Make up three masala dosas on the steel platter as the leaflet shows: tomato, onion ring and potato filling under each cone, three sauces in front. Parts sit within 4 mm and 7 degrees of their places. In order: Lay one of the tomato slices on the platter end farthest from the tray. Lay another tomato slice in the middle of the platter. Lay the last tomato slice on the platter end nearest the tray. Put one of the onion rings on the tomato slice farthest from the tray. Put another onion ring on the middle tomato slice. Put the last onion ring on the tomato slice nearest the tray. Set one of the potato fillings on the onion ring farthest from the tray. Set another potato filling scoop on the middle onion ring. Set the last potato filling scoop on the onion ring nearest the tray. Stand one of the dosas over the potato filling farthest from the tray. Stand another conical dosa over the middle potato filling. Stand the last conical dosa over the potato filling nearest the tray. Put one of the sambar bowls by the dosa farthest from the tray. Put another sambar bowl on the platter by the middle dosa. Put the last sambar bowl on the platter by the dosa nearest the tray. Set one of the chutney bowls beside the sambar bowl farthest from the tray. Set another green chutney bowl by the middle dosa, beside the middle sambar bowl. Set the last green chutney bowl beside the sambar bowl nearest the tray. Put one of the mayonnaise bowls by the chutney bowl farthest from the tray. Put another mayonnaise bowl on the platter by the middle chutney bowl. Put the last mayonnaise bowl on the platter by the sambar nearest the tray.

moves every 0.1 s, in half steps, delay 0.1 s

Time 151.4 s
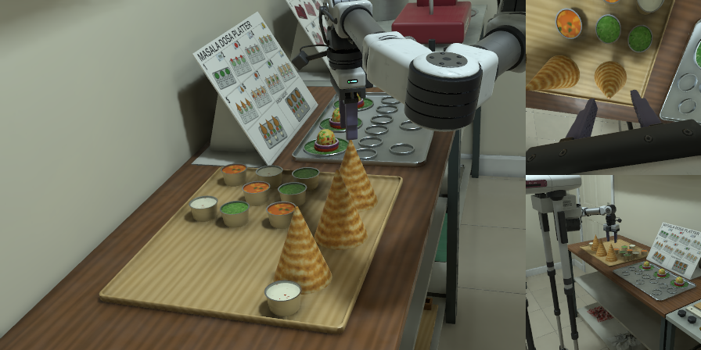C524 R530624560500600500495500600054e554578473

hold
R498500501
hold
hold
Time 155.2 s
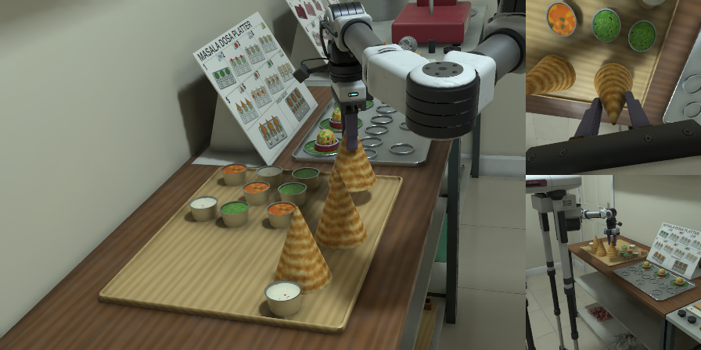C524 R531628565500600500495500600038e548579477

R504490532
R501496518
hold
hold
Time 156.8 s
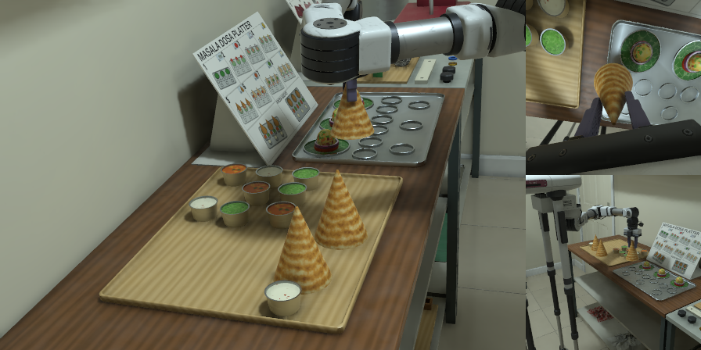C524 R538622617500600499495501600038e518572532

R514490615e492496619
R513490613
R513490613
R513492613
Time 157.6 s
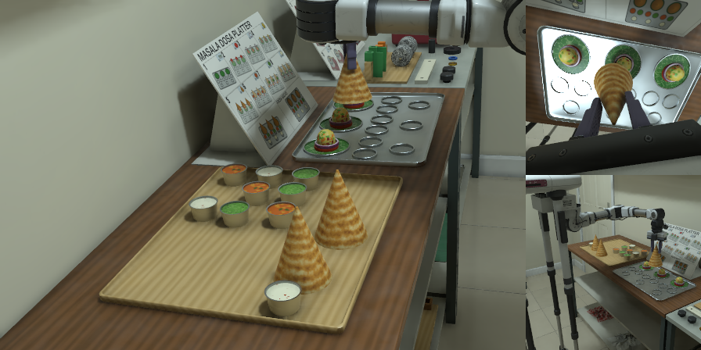C524 R544618665500600500495500600038e524568580

R512492614500500500500
R512494614
R511502605
R510512593
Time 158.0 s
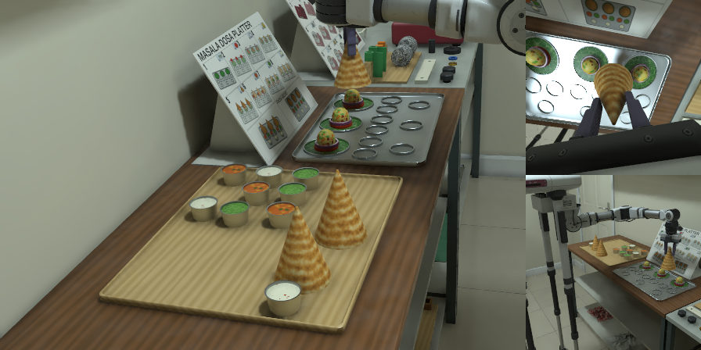C524 R547616689500600499495501600038e537566602

R507530571
R502546548
R499560523
R499564509
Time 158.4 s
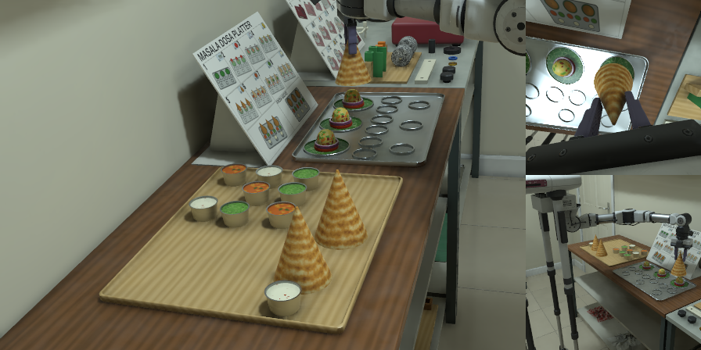C524 R549623703500600500494500600038e546570612

R499562502
R498554501
R500540500
R500528500
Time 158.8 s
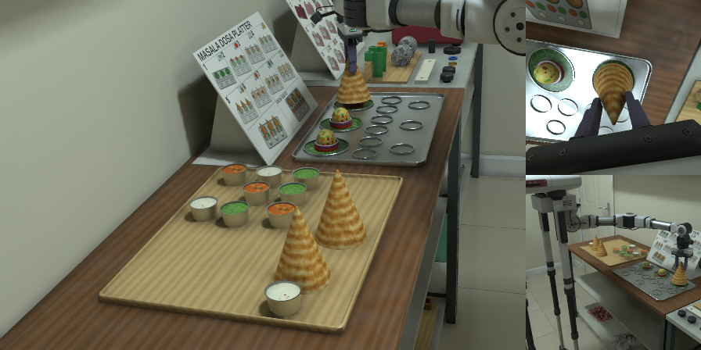C524 R548636703500600500494500600038e546576612

R500514500
hold
hold
R499500498500500500518
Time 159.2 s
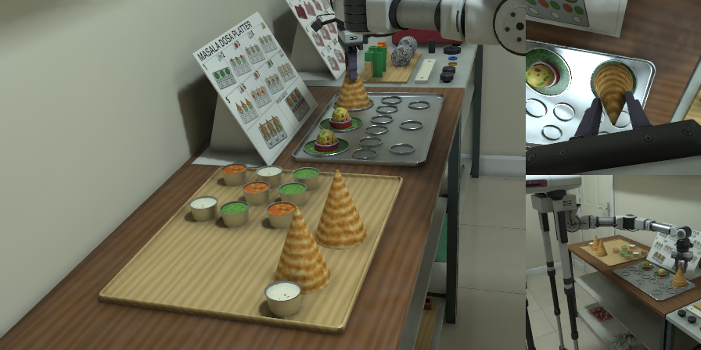C524 R548638703500600500494500600038e546577612

hold
R500500500
hold
hold
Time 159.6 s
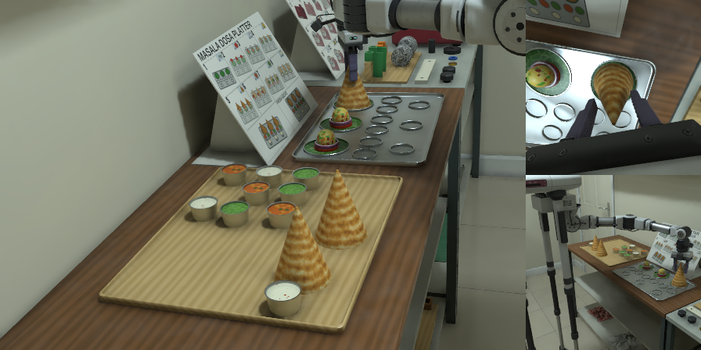C524 R548638703500600500494500600056e546577612

hold
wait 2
R500476500
R499448498
R498418486e485464486
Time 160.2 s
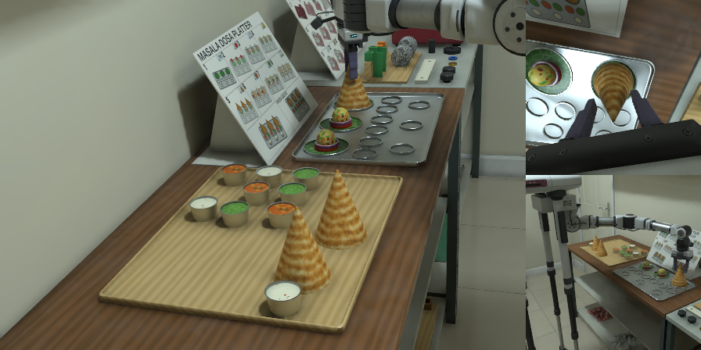C524 R548633703500600500495500600056e546574612

R495408468e472462475
R488428435
R484460407
R481488389
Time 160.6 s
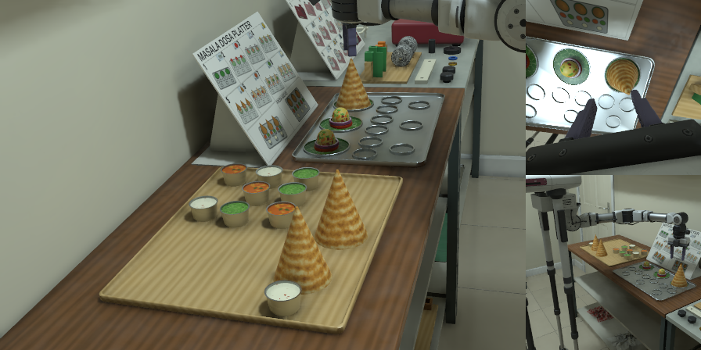C524 R546619691499600500495499600056e535568601

R482498384
R483502382
R483504382
R483504382
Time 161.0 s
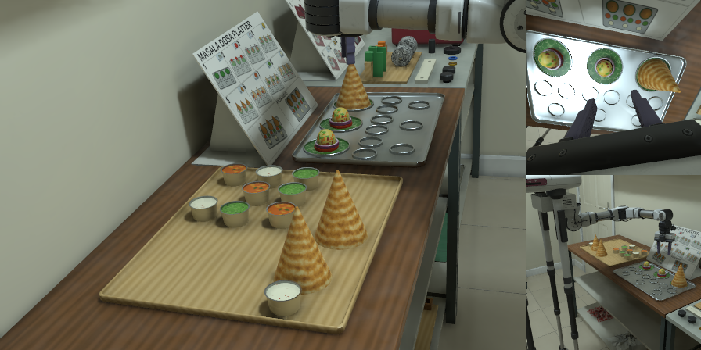C524 R542619667499600500495500600056e523569578

R483504382
R481504382
R481504382499500498500
R483504384e491514381
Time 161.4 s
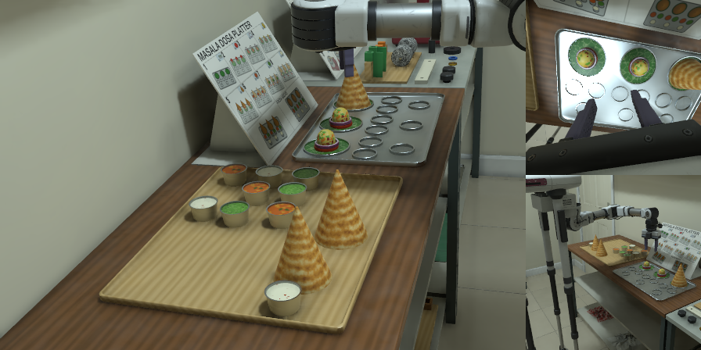C524 R539619642500600500495500600056e517569554

R483504384e497514382
R481504382e507510379
R481500382e516504380
R483504382e525512382
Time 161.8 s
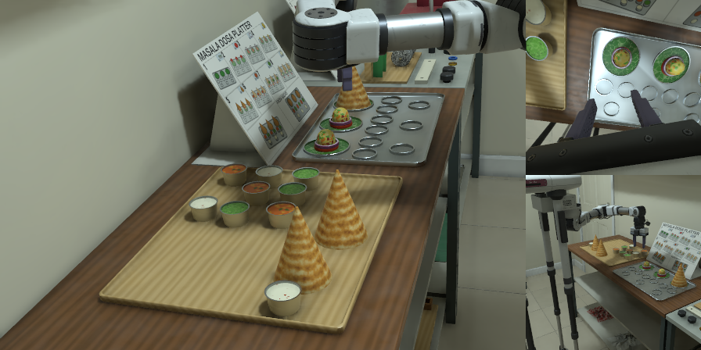C524 R535620618500600500495500600056e518572529

R482500384500500500500e534510379
R483504384e543512380
R483502384e552510384
R482502384e562512389
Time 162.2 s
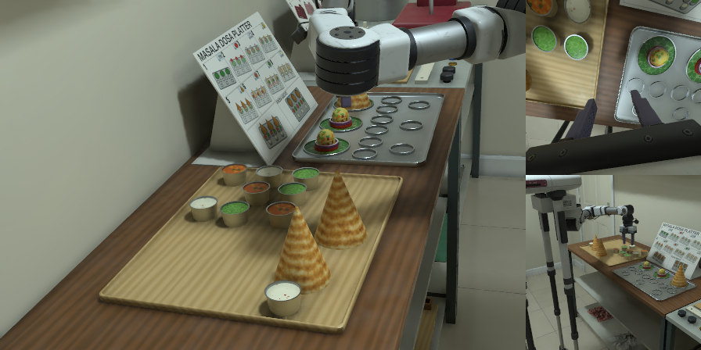C524 R531620593500600501495499600056e527574503

R482502384498500501500e571516391
R482500384e581488394
R482502384e591470401
R482502384e596482410
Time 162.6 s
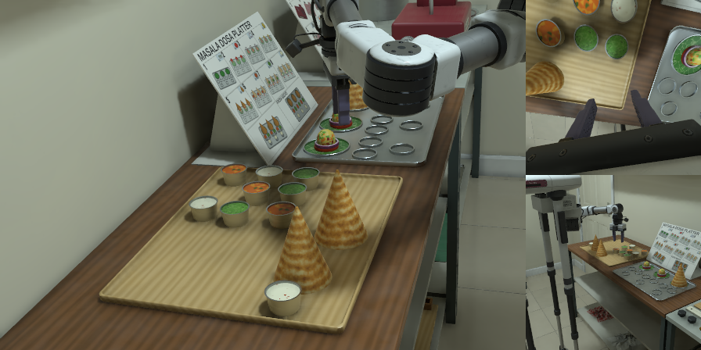C524 R527621569500600500495500600056e545573480

R482502384
R482502384
R482502386
R483506390
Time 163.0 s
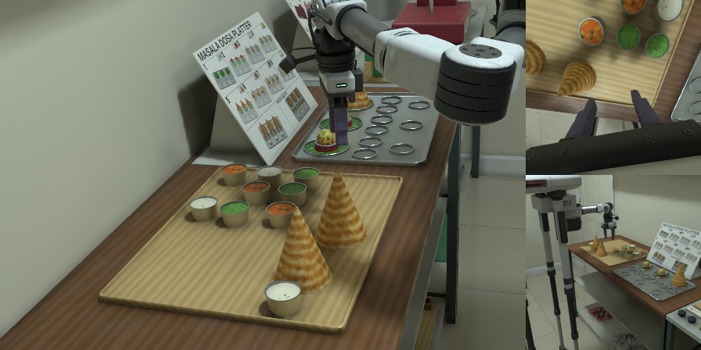C524 R523621545500600501495499600056e566574465

R484510400
R489512422
R492512446498500501500
R496508472
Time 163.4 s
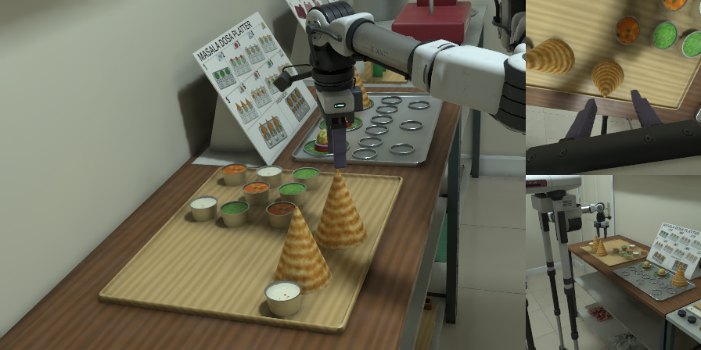C524 R521623529500600501495499600056e580576460

hold
hold
hold
hold
R499522502500500500497
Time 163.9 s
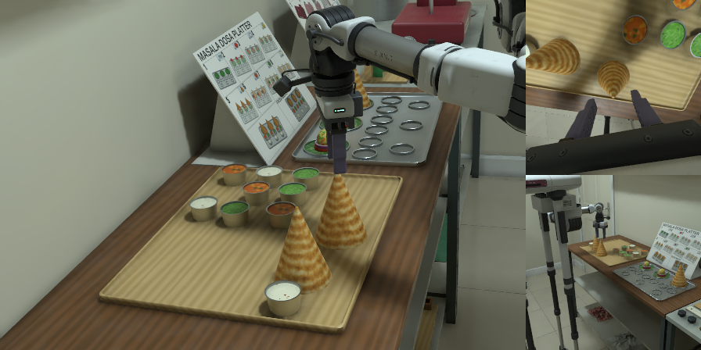C524 R521624527500600500495500600056e580576459

R498544501e501528502
R500558500e501536504
R500558500
R500546500498500501497
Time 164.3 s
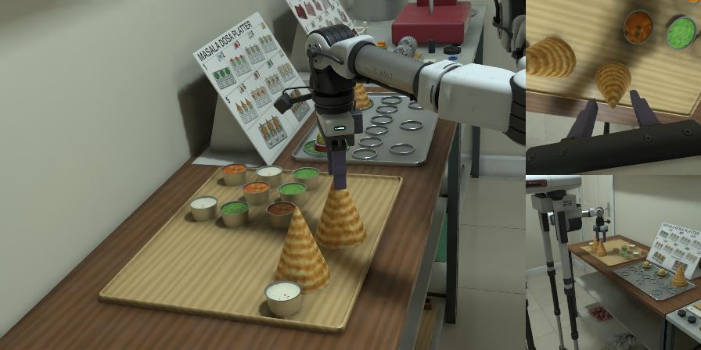C524 R521634528500600500495500600053e581582460

R500532500
R500516500500500500497
R500506500
R500500500500500500497
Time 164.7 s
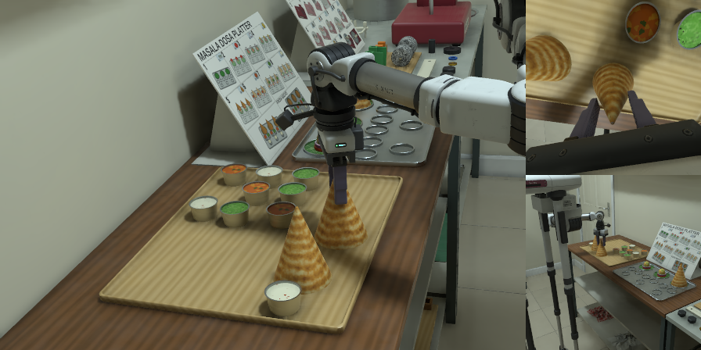C524 R521639527500600500495500600047e581584460

hold
R500500500500500500497
hold
R500500500500500500497
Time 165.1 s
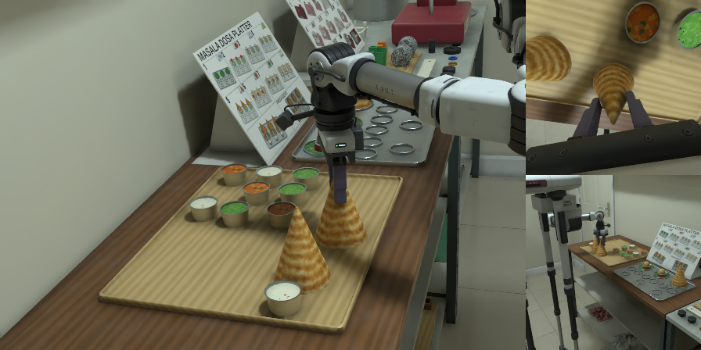C524 R521639528500600500495500600041e581584460

hold
R500500500500500500497
hold
R500500500500500500497
hold
R500500500500500500497
hold
hold
R500500500500500500497
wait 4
R500496500500500500497
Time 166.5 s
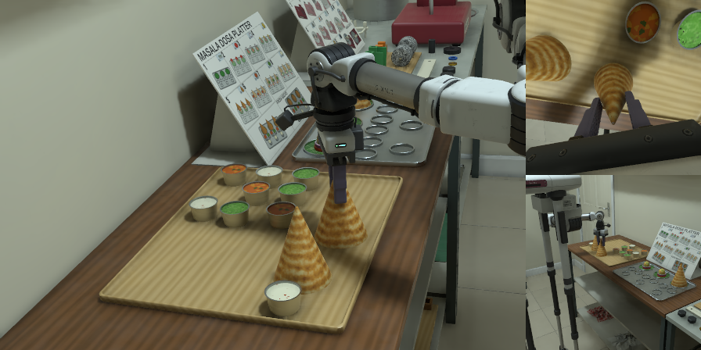C524 R521639528500600500495500600038e581584460

R500482500
R501466502
R501458510
R501456518
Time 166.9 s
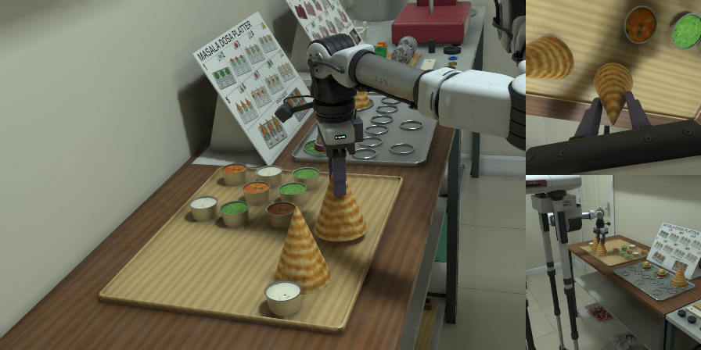C524 R521633528500600500495500600038e580581460

R503460530
R505468538
R505480538
R504490532
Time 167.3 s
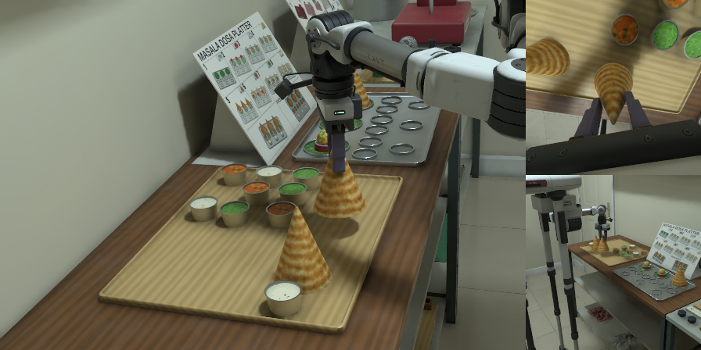C524 R522626535500600499495501600038e574577462

R501496518
hold
hold
R502500514
R504498532
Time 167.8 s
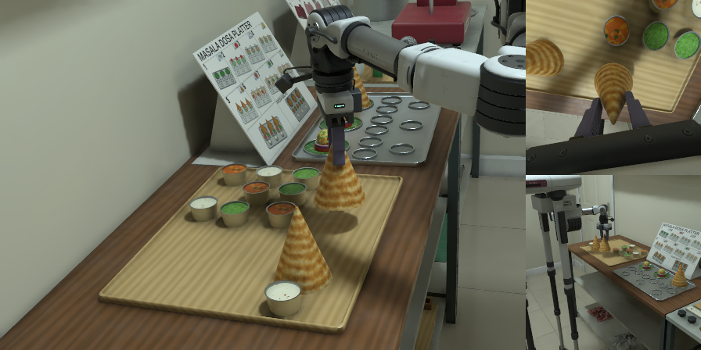C524 R522626538500600500495500600038e571577463

R506496553e456504520
R506494567
R510494587502500499500
R511492599
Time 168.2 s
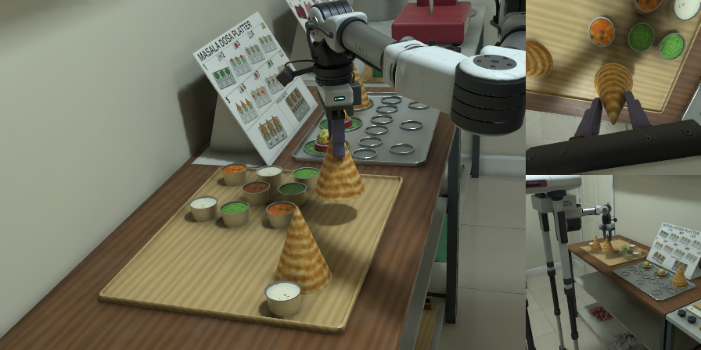C524 R523625550500600499495501600038e559576469

R512492609
R511492612
R512492614
R513490611e417490598
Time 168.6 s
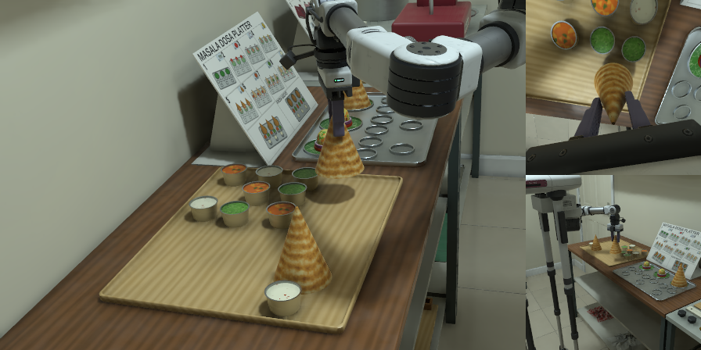C524 R526623572500600500495500600038e539573486

R513490611
R511492612
R512492614
R513490613
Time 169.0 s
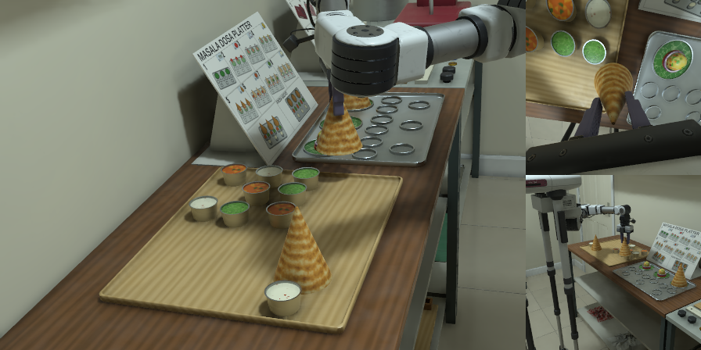C524 R528621595500600499494501600038e525570508

R513490613
R513492611e469494612
R511492612e477500616
R511490612e485498615
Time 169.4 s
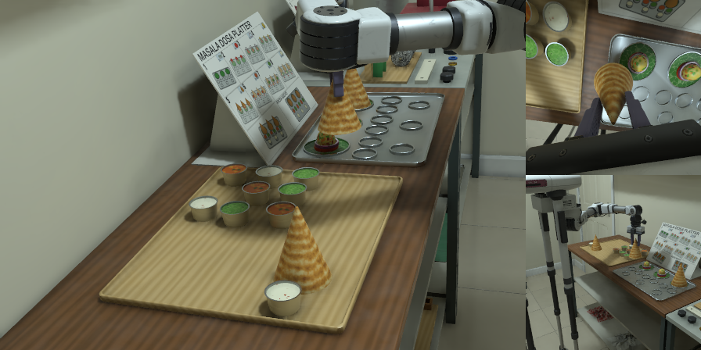C524 R531620619500600499494501600038e518569533

R512490614e493492615
R513494611e501492613
R511492612
R510492610
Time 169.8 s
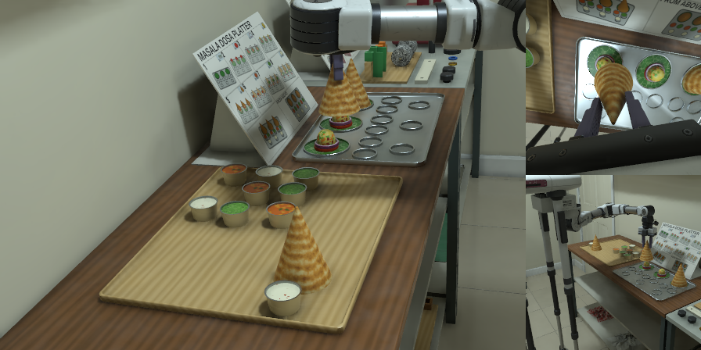C524 R533617643500600499494501600038e518566557

R511502603
R509514591
R506532567
R503548543
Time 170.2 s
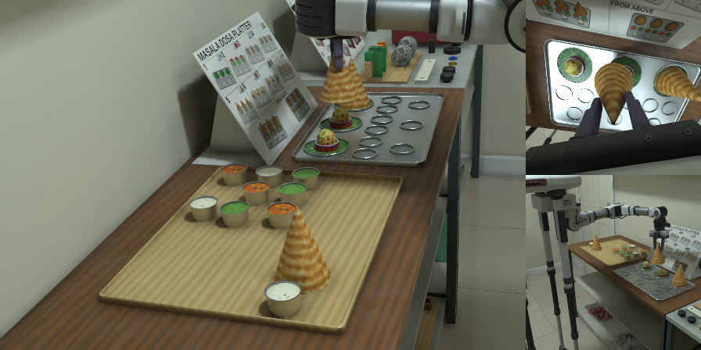C524 R536618663500600500494500600038e522567575

R501560518
R500564506
R501560502
R500552500
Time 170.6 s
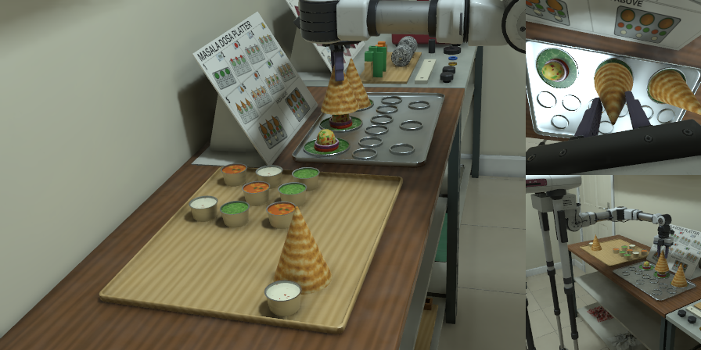C524 R536631667500600500494500600038e523573578

R499540498
R500526500
R500514500
hold
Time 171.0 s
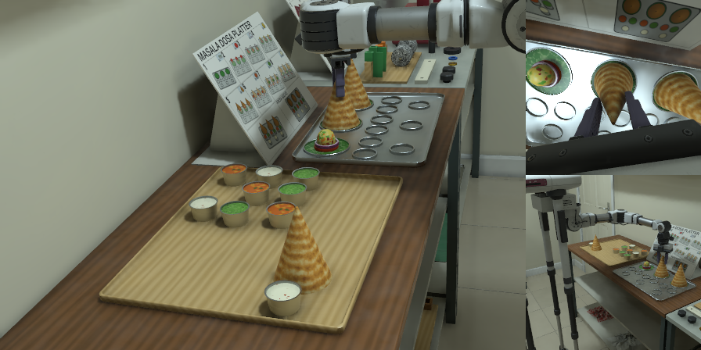C524 R536638668500600500494500600038e523576578

hold
R500500500499500498518
hold
hold
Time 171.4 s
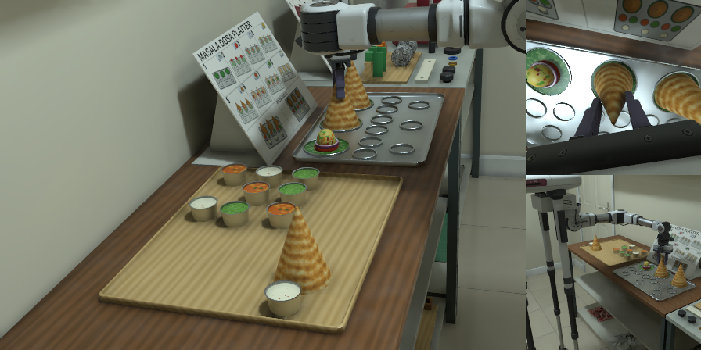C524 R536639667500600500494500600038e523576578

hold
hold
hold
hold
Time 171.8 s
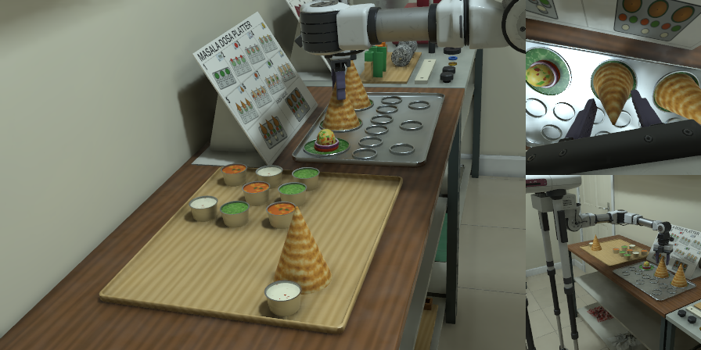C524 R536639668500600500494500600056e523576578

hold
R500476500
R499448498
R496418487
R493408471e491460469
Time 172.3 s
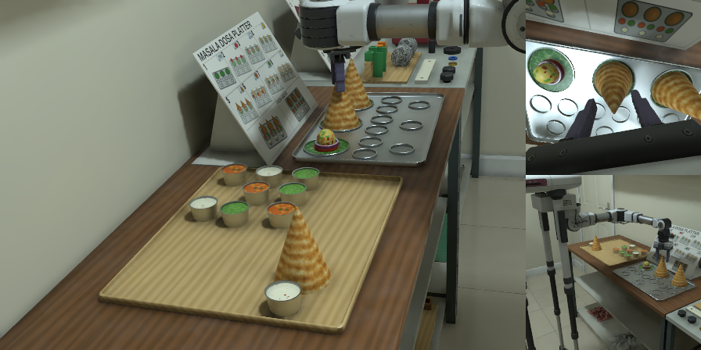C524 R536629667500600500495500600056e522571576

R487428437e483474443
R482460407e477486411
R478484392
R476498388
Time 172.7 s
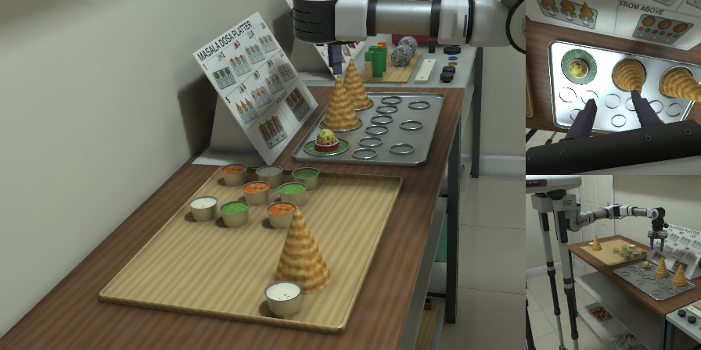C524 R533619650500600500495500600056e518567560

R478502386
R478504386500500500500
R478504386
R478504386e514512387
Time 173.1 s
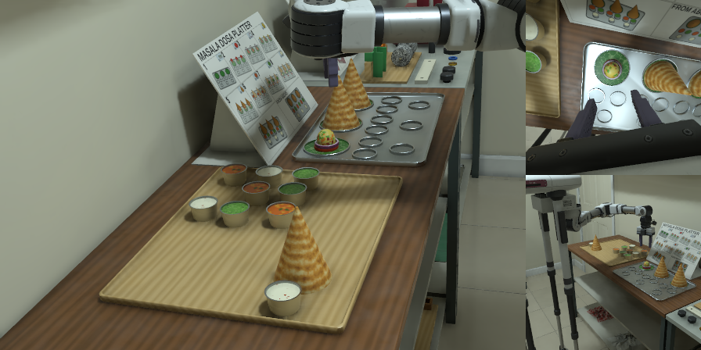C524 R528619626500600501495499600056e518567535

R478502386
R478502386
R478502386
R478502387
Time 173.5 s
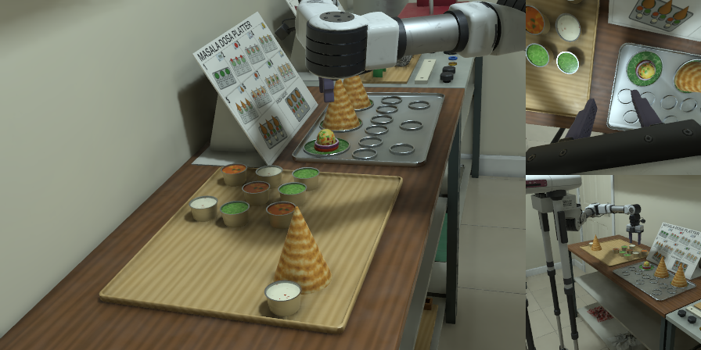C524 R523620602500600501495499600056e524569511

R476502388
R476502388498500501500e558514403
R476502386
R478502386
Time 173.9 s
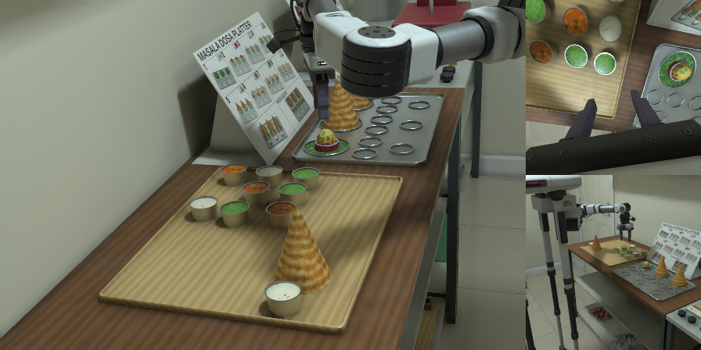C524 R518620579500600500495500600056e536572490

R478502386
R478502387
R478502387
R476502388
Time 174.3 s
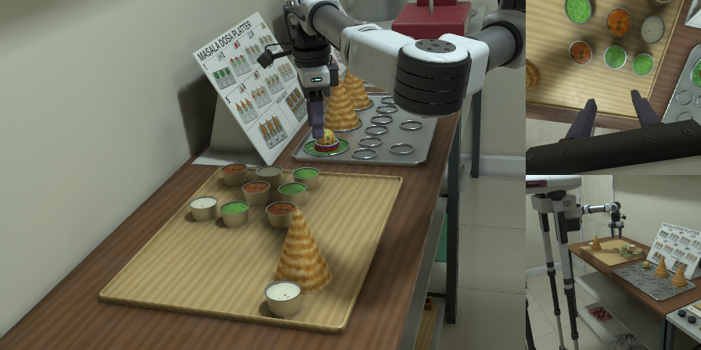C524 R514621555500600501495499600056e553573473

R476502388e577512449
R478502386e575510456
R478502386e569510464
R478502387
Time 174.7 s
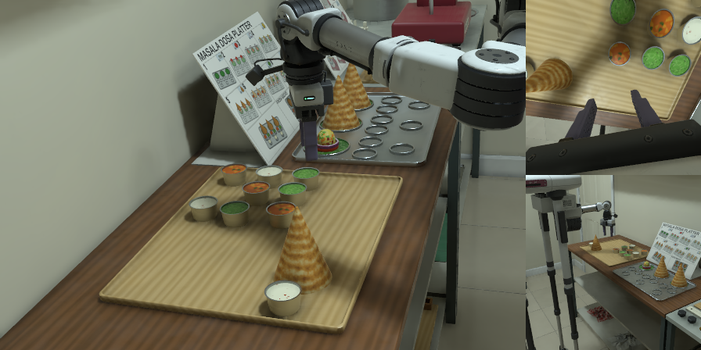C524 R509621531500600501495499600056e569576464

R476502388498500501500
R476502388
R480506393
R481510403
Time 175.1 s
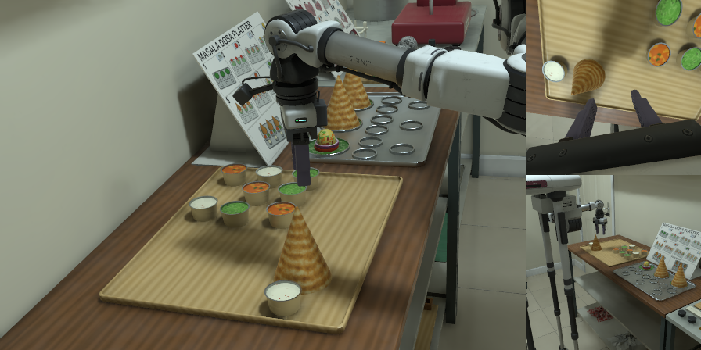C524 R504621508500600501495499600056e580576460

R486512425
R489512449
R494508475
hold
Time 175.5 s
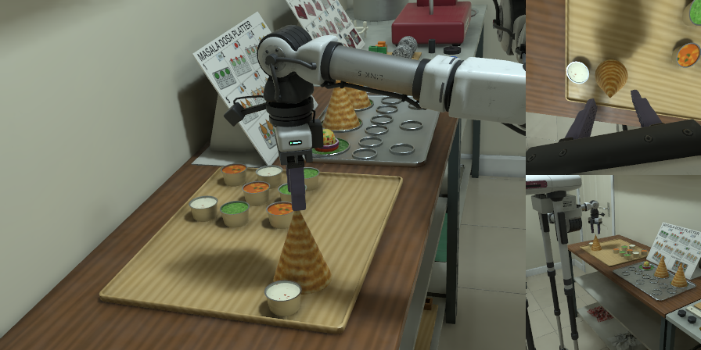C524 R501624496500600501495499600056e583577458

R500500500
hold
R500502500500500500497
R500520500
R500542500
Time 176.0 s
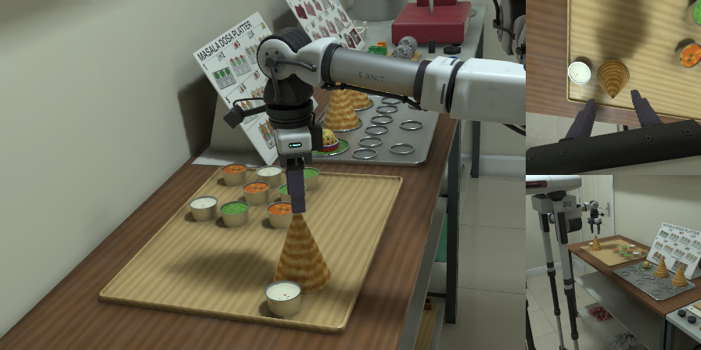C524 R501625496500600500495500600056e584578458

R500556500
R500558500
R500548500498500501497
R500534500
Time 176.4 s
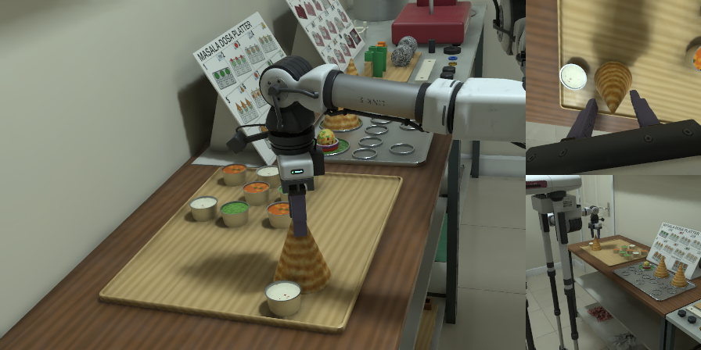C524 R501636496500600500495500600050e584583459

R501516502500500500497
hold
R500500500500500500497
hold
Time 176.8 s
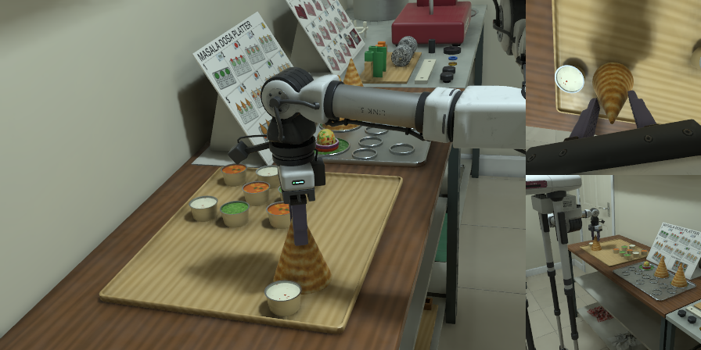C524 R501639496500600500495500600044e584584459

R500500500500500500497
hold
R500500500500500500497
hold
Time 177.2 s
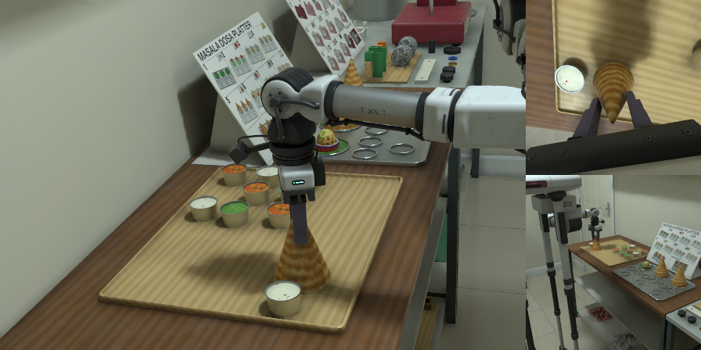C524 R501639496500600500495500600039e584584459

R500500500500500500497
hold
R500500500500500500497
hold
R500500500500500500497
hold
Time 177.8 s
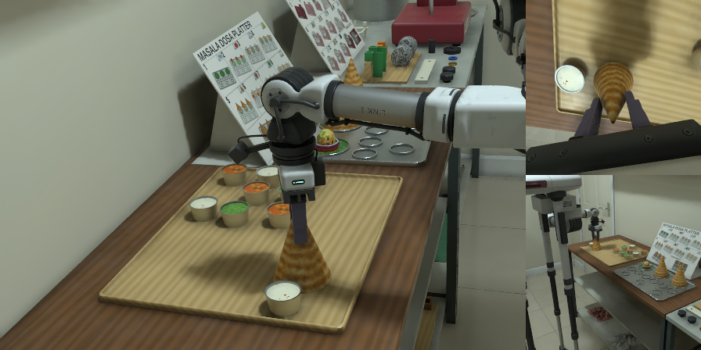C524 R501639496500600500495500600037e584584459

hold
R500500500500500500497
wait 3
R500500500500500500497
R500498500
R500484500
R500466500
R500456508
R503454518
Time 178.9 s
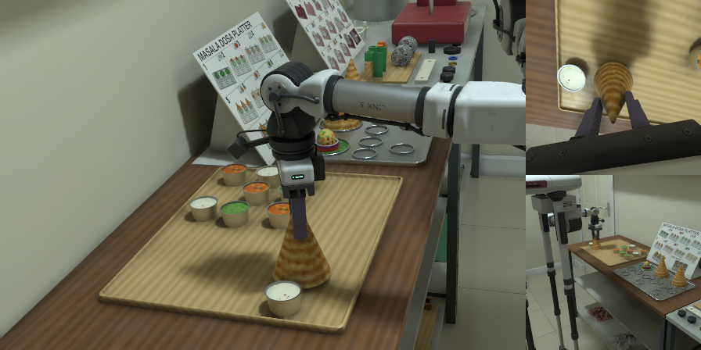C524 R501634496500600500495500600037e584581459

R505460530
R506466540
R505480538
R505490530
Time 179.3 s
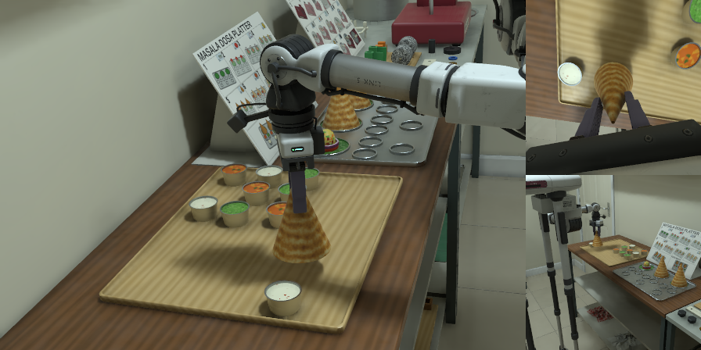C524 R502626503500600500495500600037e581577459

R503498518
hold
hold
R500500500
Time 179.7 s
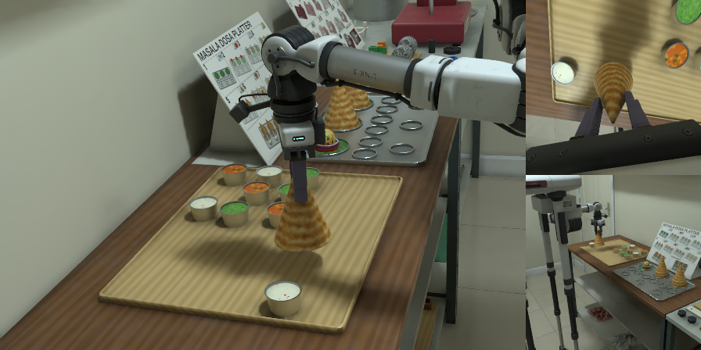C524 R503626506500600500495500600037e580577459

R501500502
R503498516
R505496532e489506503
R507496550
R509496564
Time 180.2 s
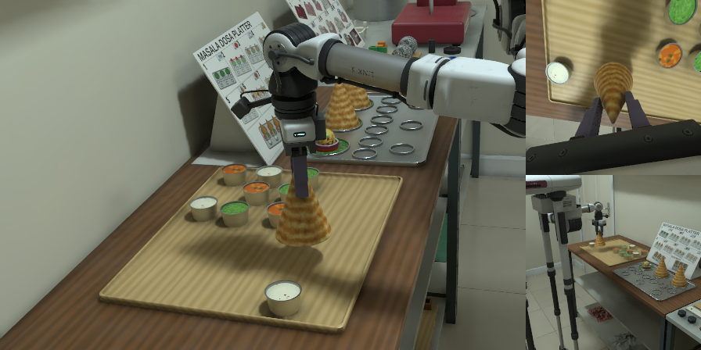C524 R504625512500600500495500600037e578578460

R512494582
R516492595
R517490605
R519490609502500499500
